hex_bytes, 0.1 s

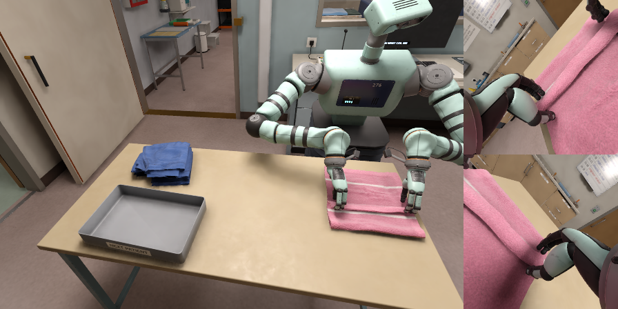R 310 625 552, -1 99 -13, -12 -13 -98, 38, tips 13 14 104, 18 65 105, 4 64 105. L 518 625 532, -4 99 -13, 26 14 96, 37, tips 13 -15 104, 17 -65 105, 3 -64 105. Base. Camera 653, -3 60 80, 100 5 0

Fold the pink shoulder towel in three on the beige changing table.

8027EE7FC82480C8028808008008007FD7F48028007F28037FF8117FC7D87FB80184580080080080080080080280D80F800800800
